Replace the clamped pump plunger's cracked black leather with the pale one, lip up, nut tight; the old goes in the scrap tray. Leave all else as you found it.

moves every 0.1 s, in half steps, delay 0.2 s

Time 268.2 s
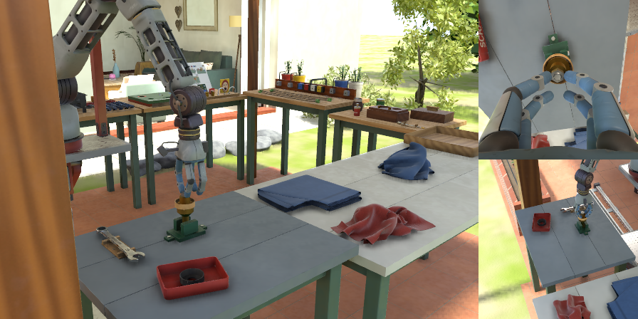C517 R465617553500600500469500595017t519483647i518517647m482515646r482485646e416478580

R497500482500614500500t500512496i500489495m500490496r500510496
R491500482500614500500t500515494i500484492m500486493r500514493
R489500486500616500500t500514495i500484493m500489495r500511495
R486498489500616500500i500483493
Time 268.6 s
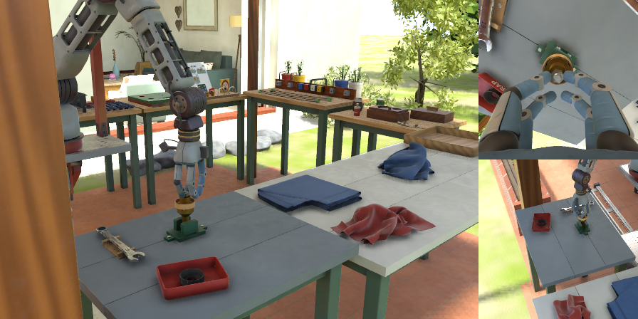C517 R464617549500600500551500586015t519484646i518515647m482508644r482492644e415478578

R484498492500614500500
R483498496500614500500
R482500500500616500500
R482500503500616500500
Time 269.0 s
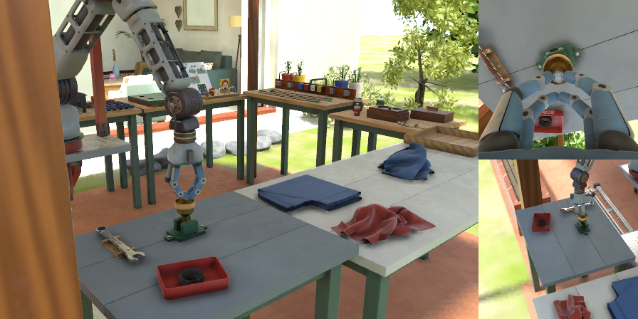C517 R461617547499600500598501519014t519485646i518515646m482506643r482494643e414477577

R482498506501616498500
R484498510501614498500
R487500513500614500500
R490500515500614500500
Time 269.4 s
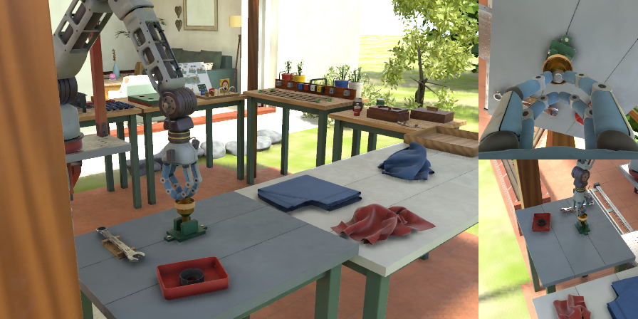C517 R457617548500600500578500438014t519485646i518516647m482506643r482494643e412476577

R493498518500616500500
R498498519500616500500
R500500518500616500500
R505500517501616498500
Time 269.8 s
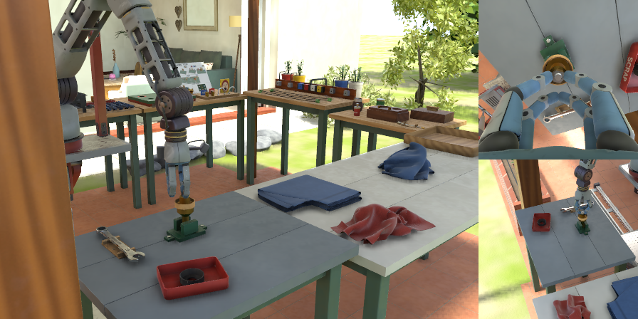C517 R456617552500600500494500400014t519485646i518516647m482506643r482494643e412475579

R507498516501614498500
R511498514500614500500
R514500511502616501500
R516500508500616500500
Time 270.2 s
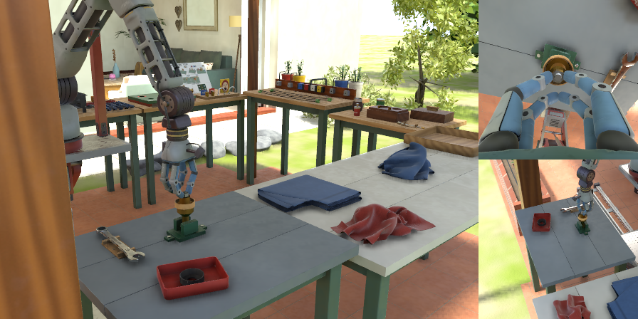C517 R457617555500600500428500430014t519485647i518516647m482506643r482494643e413475581

R517500504500616500500
R517500501500608500500
R511498499500568500500
hold
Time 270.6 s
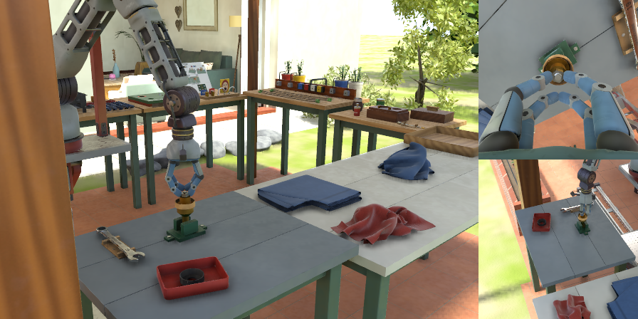C517 R461617556500600500400500508014t519485647i518515646m482506643r482494643e414476581

R500500500501504498500
hold
R500498500500500500500
hold
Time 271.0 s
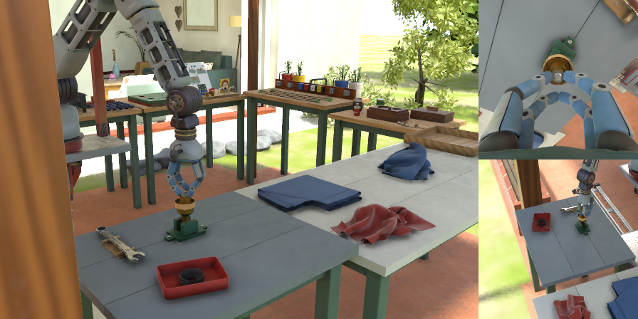C517 R462617556500600501404500528014t519485647i518515646m482506643r482494643e415476581

hold
R499500502500498500500t500509497i500487495m500494498r500506498
R499500502500490500500t500503499i500495498m500498499r500502499
R496498502500472500500t500499500i500501500m500501500r500499500
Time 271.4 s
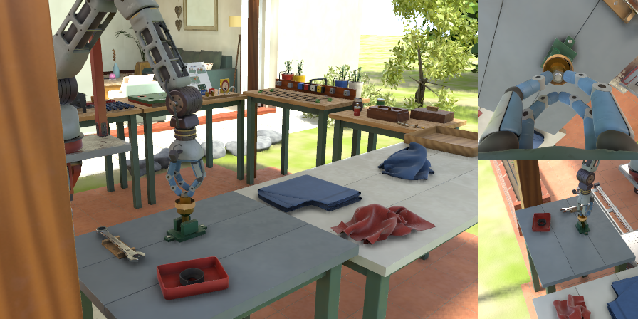C517 R462617556500600500404500528014t519485647i518515646m482506643r482494643e415476581

R492498501500448500500
R486500499500420500500t500499500i500501500m500501500r500499500
R483500496500396500500t500499500i500501500m500501500r500499500
R484500495498386499500t500497500i500503500m500503500r500497500
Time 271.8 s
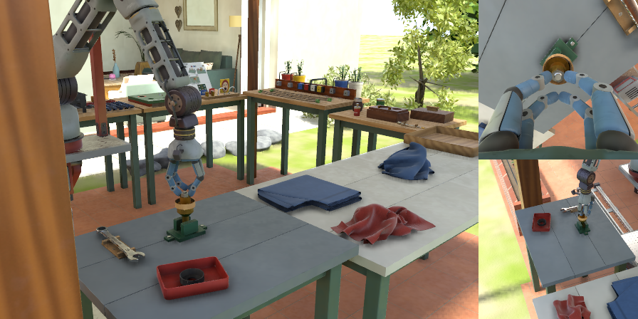C517 R460617556500600501400500499018t519483647i518517647m482508643r482493643e414475581

R485500490498384499500t500495499i500505500m500508501r500491501
R487500487499384502500i500505499m500510502r500489502
R489500486499382502500t500498500i500502500m500509503r500490503
R493500484500382500500m500507502r500493502
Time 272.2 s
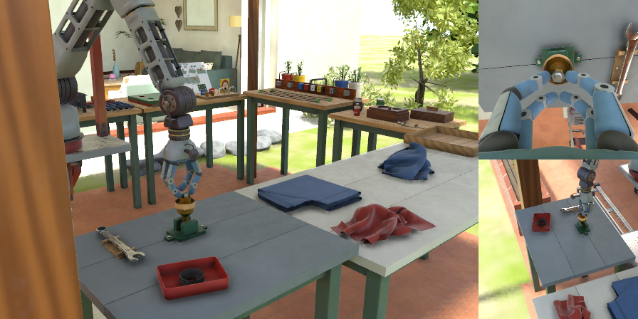C517 R457617555500600500433500425025t519479647i518520647m482512644r482488644e412475580

R497500482500384500500
R502500481500384500500
R505500481500384500500
R510498482500384500500
